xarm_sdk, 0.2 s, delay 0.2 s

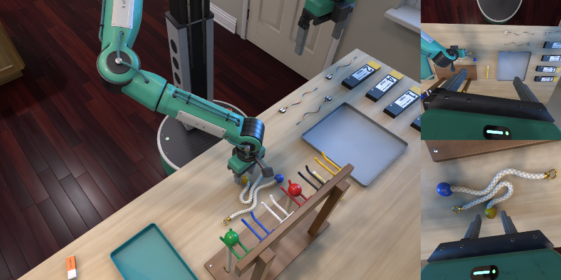R 623 -215 878, 0 0 -100, 20 -98 0, 46. L 583 -5 1275, 0 0 -100, 0 100 0, 110. Camera 1029 -574 1764, -52 31 -80, 51 86 -1
right.set_servo_cartesian([623.4, -215.4, 878.2, -180.0, 0.0, 11.3])
right.set_gripper_position(354)
left.set_servo_cartesian([583.1, -5.0, 1275.0, 179.9, -0.1, -179.9])
left.set_gripper_position(850)

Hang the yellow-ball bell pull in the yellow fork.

right.set_servo_cartesian([621.8, -214.9, 855.2, -180.0, -0.1, 10.7])
left.set_servo_cartesian([583.0, -5.1, 1275.0, 179.9, -0.1, -180.0])
